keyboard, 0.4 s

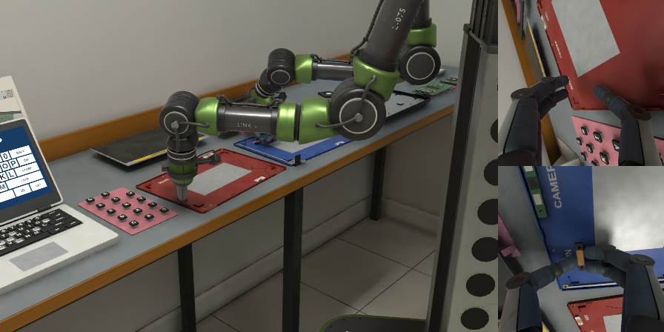R 32 599 1585, 0 100 0, 68 0 -73, 9, tips 0 -13 129, 12 12 131, -12 13 130. L -165 570 1258, -17 65 74, 13 76 -63, 36, tips 0 27 145, 12 -26 146, -12 -26 146. Base. Camera 605, 0 39 92, 100 1 0

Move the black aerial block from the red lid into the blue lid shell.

R> x9 thumb 0 6 0 index 0 -5 1 middle 0 -5 0 L> z28 thumb 0 -1 1
